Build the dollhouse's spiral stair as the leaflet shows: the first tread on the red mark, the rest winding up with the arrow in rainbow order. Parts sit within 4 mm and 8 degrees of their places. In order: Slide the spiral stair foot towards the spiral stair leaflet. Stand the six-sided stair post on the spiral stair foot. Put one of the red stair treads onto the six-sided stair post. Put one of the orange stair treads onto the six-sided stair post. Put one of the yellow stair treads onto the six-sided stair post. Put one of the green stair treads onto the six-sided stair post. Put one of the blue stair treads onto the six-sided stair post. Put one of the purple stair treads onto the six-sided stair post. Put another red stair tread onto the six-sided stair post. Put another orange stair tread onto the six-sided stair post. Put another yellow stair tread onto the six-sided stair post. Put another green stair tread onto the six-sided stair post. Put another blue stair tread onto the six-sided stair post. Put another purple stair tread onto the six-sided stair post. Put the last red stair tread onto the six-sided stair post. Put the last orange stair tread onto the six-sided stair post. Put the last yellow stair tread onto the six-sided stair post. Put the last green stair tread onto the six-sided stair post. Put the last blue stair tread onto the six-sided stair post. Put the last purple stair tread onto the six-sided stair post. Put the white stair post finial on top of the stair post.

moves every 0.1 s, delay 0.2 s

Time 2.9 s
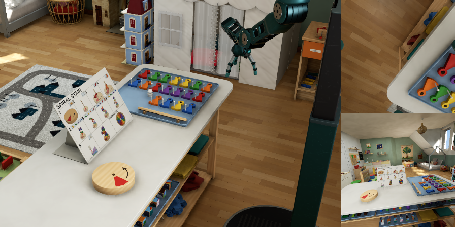C531 R590772813500600500407500536148t500416653i573542653m427542653e593705757

hold
R495498501500498499500
R486494502500494498500
R472487502501488496500
R458482501501483494500
R447477500501479492500
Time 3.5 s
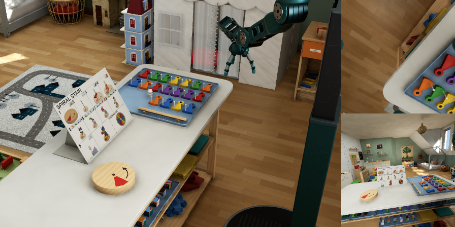C531 R587771814501600500405501532148t500416653i573542653m427542653e591704758

R443474497501477491500
R443473493501477492500
R444472490502478492500
R446472487502479492500
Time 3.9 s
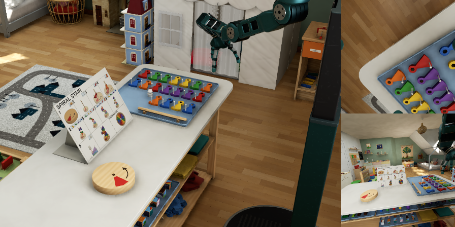C531 R566761814512599504401512503148t500416653i573542653m427542653e576696756

R447471484502479492500
R448472481502480492500
R452473479503481493500
R462477482503485494500
